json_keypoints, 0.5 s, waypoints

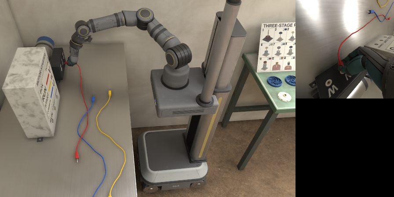R 613 -144 56, 59 -40 -70, -1 87 -50, 1, tips 14 30 104, 14 49 105, 5 38 52. Base. Camera 357 981 943, -11 -68 -73, -99 12 4
{"arm": {"points": [542.2, -96.5, 140.8, 613.0, -153.3, 61.6, 612.7, -135.2, 51.1], "thumb": [14.3, 30.3, 103.8], "index": [14.4, 49.5, 105.3], "middle": [5.2, 38.0, 52.3]}, "base": [0.0, 0.0, 0.000]}

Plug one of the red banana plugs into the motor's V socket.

{"arm": {"points": [562.5, -100.5, 141.7, 633.4, -156.9, 62.3, 633.1, -139.6, 52.3], "thumb": [20.0, 65.5, 83.8], "index": [22.1, 14.3, 82.1], "middle": [5.1, 37.5, 52.9]}}
